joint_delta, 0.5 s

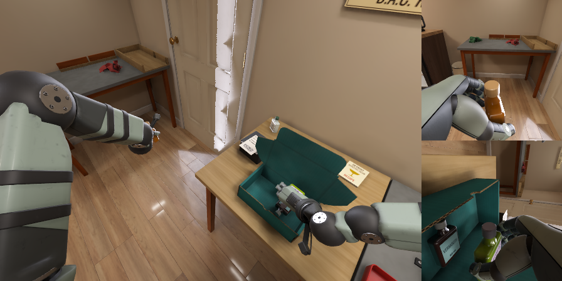R joints 127 51 23 140 9 53 -106, 447 -222 107, 50 -40 -77, 64 77 1, 51, tips 14 10 104, 18 76 107, 3 71 105, -10 71 102. L joints 131 14 10 103 35 29 79, 634 316 188, 73 -20 -65, -27 -96 -1, 50, tips 13 -8 104, 17 -69 105, 4 -71 105, -10 -71 102. Torso joints 718. Base. Head 7 45. Camera 136 10 664, 70 9 -71, 12 -99 0

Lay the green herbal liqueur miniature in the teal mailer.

R342530496430275502273486t498512499i500500500m500490499r500499500 L501500500501500500500485t500486499i499508499m501505500r500501500 B500500500
